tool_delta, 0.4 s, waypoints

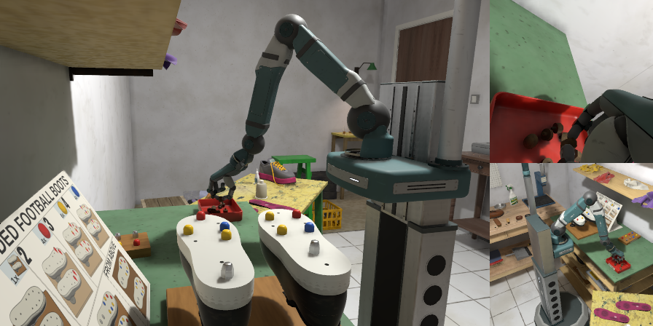R -80 361 1173, 0 100 0, -91 0 41, 3, tips 18 34 107, 19 58 109, 6 45 62. Base. Camera 409, 0 19 98, 100 -1 0

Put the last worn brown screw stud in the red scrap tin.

R498501508500500500497t502507496i501494497m500500500 B500500500
